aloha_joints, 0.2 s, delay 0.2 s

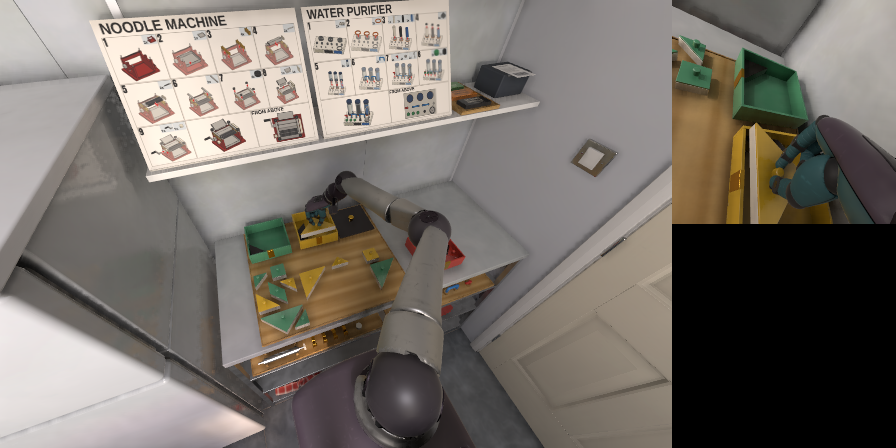R joints 40 91 75 55 -50 54 -60, 705 -41 935, 0 0 -100, 50 87 0, 2, tips 15 34 125, 16 58 126, 7 44 68, -10 41 61, -21 40 55. Torso joints 813. Base. Camera 18 125 1697, 63 -23 -74, -34 -94 0
[0.704, 1.589, 1.310, 0.955, -0.870, 0.948, -1.050, 0.02, 0.015, 0.034, 0.125, 0.016, 0.058, 0.126, 0.007, 0.044, 0.068, -0.010, 0.041, 0.061, -0.021, 0.040, 0.055, 0.813, 0.000, 0.000, 0.000]

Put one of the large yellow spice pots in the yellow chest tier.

[0.716, 1.620, 1.310, 0.978, -0.915, 0.900, -1.019, 0.00, 0.015, 0.039, 0.124, 0.016, 0.054, 0.125, 0.007, 0.044, 0.068, -0.010, 0.041, 0.061, -0.021, 0.039, 0.056, 0.813, 0.000, 0.000, 0.000]
